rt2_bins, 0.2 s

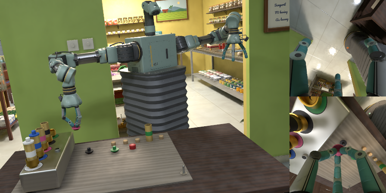R 181 -619 165, 0 1 -100, 32 95 0, 10, tips 0 -11 146, 13 7 146, -12 7 146. L 304 439 338, 0 0 -100, 53 -85 0, 142, tips 0 82 147, 71 -41 147, -71 -41 147. Base. Camera 1388 -1050 561, -80 56 -23, 59 80 -10

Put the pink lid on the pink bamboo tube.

0 131 96 149 129 128 113 255 128 128 128 128 128 128 128 128 128 128 128 128 128 128 128 0 128 128 128 128 128 128 128 128 128 128 128 128
